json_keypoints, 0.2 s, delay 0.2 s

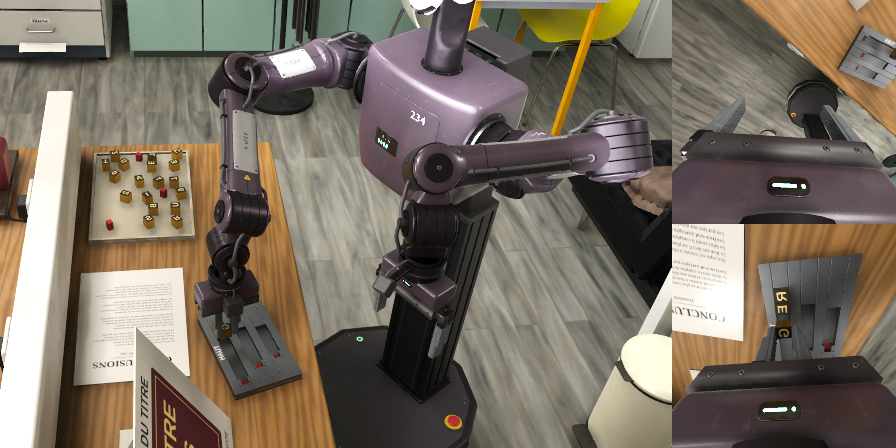R 550 -7 881, 0 0 -100, -96 27 0, 21. L 457 333 1126, 0 0 -100, 0 -100 0, 110. Base. Camera 1175 827 2029, -56 -52 -64, -74 67 10
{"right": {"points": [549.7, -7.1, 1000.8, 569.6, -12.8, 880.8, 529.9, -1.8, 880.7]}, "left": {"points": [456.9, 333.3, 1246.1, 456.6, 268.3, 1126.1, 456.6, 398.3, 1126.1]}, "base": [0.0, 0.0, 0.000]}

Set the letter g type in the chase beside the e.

{"right": {"points": [548.8, -9.4, 1001.0, 558.6, -12.3, 881.0, 539.1, -6.9, 881.0]}, "left": {"points": [456.9, 333.2, 1246.1, 456.6, 268.2, 1126.1, 456.6, 398.2, 1126.2]}, "base": [0.0, 0.2, 0.000]}
